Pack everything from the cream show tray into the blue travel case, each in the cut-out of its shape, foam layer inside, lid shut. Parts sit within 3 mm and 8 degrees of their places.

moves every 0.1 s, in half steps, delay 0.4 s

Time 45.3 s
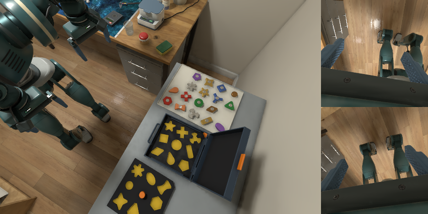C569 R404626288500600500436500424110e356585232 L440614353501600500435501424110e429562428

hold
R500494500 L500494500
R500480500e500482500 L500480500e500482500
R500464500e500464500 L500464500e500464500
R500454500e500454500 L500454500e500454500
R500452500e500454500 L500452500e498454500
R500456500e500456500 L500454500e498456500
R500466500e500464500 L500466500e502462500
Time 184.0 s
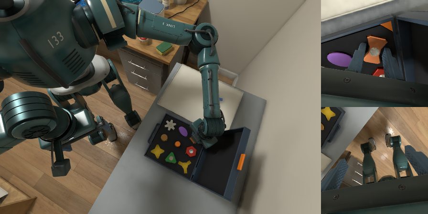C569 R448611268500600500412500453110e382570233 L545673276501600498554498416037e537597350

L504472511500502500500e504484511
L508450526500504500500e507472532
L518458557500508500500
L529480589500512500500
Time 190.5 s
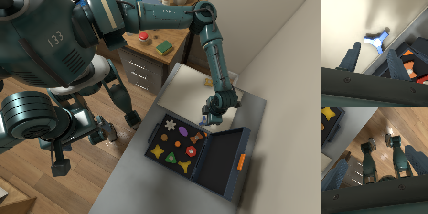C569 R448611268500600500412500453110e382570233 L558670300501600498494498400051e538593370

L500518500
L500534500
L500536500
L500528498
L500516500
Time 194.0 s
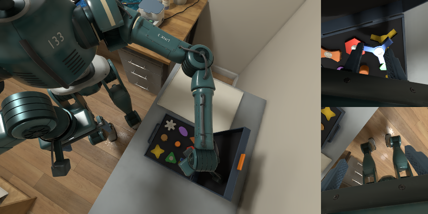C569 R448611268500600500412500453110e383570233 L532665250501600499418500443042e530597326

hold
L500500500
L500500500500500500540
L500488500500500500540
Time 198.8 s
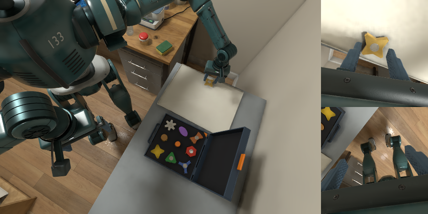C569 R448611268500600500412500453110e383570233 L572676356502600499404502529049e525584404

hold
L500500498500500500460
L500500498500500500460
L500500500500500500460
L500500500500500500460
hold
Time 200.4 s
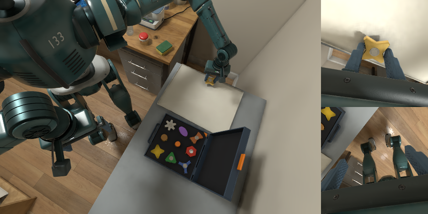C569 R448611268500600500412500453110e383570233 L572672356502600499403502525039e525583404

L436500418500472500500
L435500416500474500500
L435498416500474502500
L434500418500474502500
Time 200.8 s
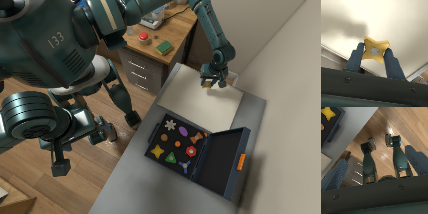C569 R448611268500600500412500453110e383570233 L561664341502600499400502507039e524583405

L434500418498472500500
L434498418498472500500
L437498416500474500500e526516422
L437498416500474502500
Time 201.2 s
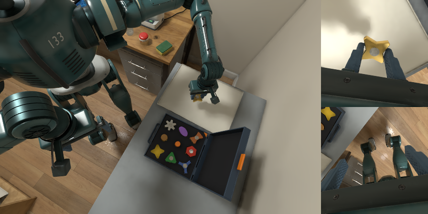C569 R448611268500600500412500453110e383570233 L546664322501600499401501486039e530586395

L437498416500474500500
L434500418500472500500
L434500418498472500500
L436500418500474502500e497516403
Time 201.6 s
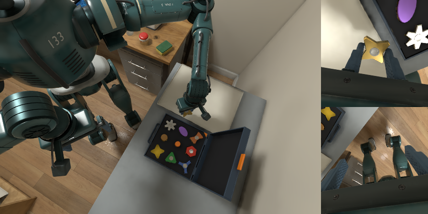C569 R448611268500600500412500453110e383570233 L532664304501600498406500467039e536590380

L436498418500474502500e491510402
L436498418498474500500
L436500418498474500500
L444504428500476500500
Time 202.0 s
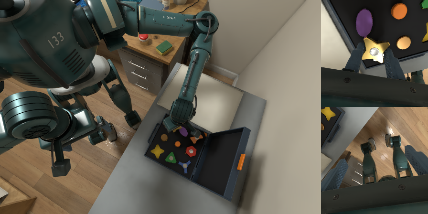C569 R448611268500600500412500453110e383570233 L517664285501600498415499448039e538594360

L457510445500484500500
L474510468498492500500
L490504488498496500500
hold
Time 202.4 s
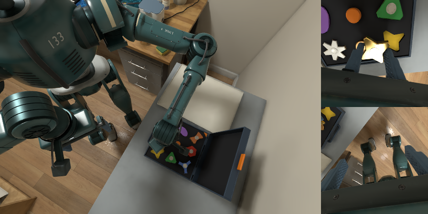C569 R448611268500600500412500453110e383570233 L503664267500600498427498432039e535597339

hold
hold
L500514502
L500526502
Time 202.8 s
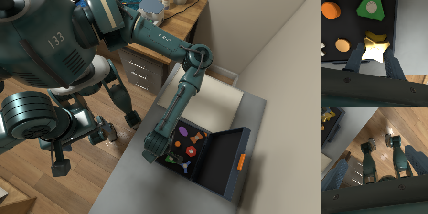C569 R448611268500600500412500453110e383570233 L498666261500600498431498428039e531600330

L498526502
L498518500
L500514500
L500512500
L500508500
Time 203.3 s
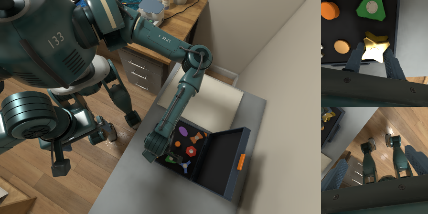C569 R448611268500600500412500453110e383570233 L498669262500600498431498428039e531601330

hold
hold
hold
L500500502502500500518
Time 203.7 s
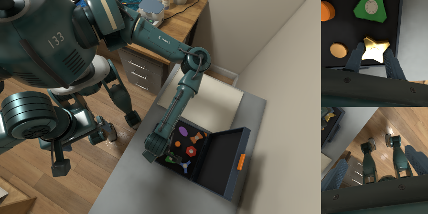C569 R448611268500600500412500453110e383570233 L498672262500600497431498428039e531603330

hold
hold
L500498500
L500494500e502488498
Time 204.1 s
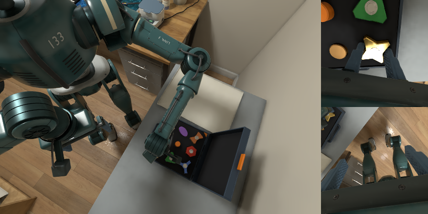C569 R448611268500600500412500453110e383570233 L498673262500600498431498428039e531603330

L500466500
L504436501498496500500
L512412503500492500500
L521402507500490500500
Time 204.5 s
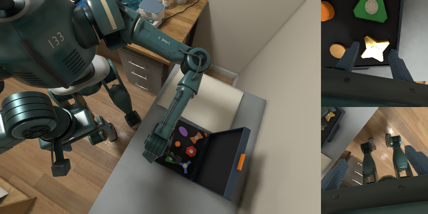C569 R448611268500600500412500453110e383570233 L498673262500600498431499428057e531603329

L531398509500490500500
L536400512500488500500
L541402511500488498500e511454523
L544404512499488496500e509454525
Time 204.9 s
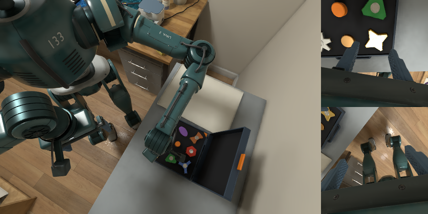C569 R448611268500600500412500453110e383570233 L500657262500600498434498425057e532597331

L549406511499488496500e506462520
L551408509499488496500e503464515
L561412503497488495500e501464513
L569420495497490495500
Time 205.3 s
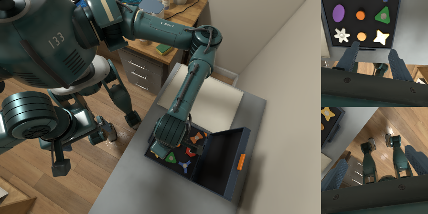C569 R448611268500600500412500453110e383570233 L508635265501600497441498420057e535588336

L580438483497490495500
L589458471499488496500
L595478460497490495500
L596496454497494495500
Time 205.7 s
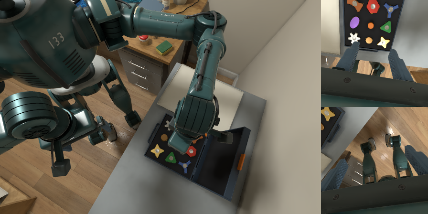C569 R448611268500600500412500453110e383570233 L521615266505600495448498415057e536579340

L597508452497498493500
L593510451497500493500
L579510458497500493500
L558508468497500493500
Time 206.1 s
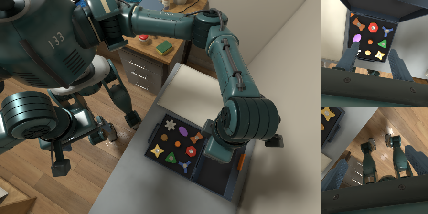C569 R448611268500600500412500453110e383570233 L540607260508600494455498411057e535575336

L533504483
hold
L500502498498500498500
hold
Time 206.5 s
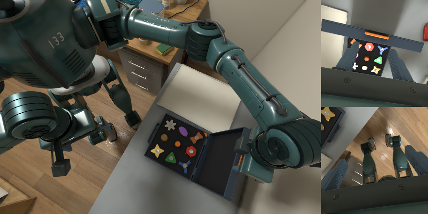C569 R448611268500600500412500453110e383570233 L559609251511599493455499411057e530574325

hold
L500500498
hold
L502508498500500500507
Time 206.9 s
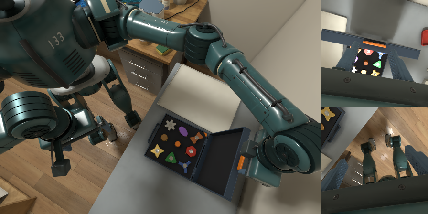C569 R448611268500600500412500453110e383570233 L561609250513599492455499411057e528574322

L504526499e503504505
L505536497
L502532498
L500520498
